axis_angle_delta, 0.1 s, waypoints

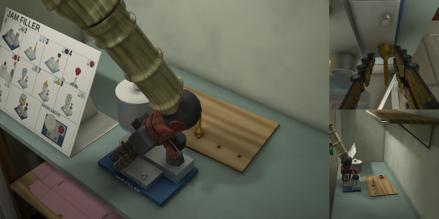R 622 6 69, -19 57 -80, -95 -32 0, 36. Camera 282 -686 810, 44 66 -62, 83 -55 0

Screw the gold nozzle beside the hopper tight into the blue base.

position: 0.0 0.0 0.0; rotation: 0.01 -0.47 -0.88 0.1; gripper: 1.6
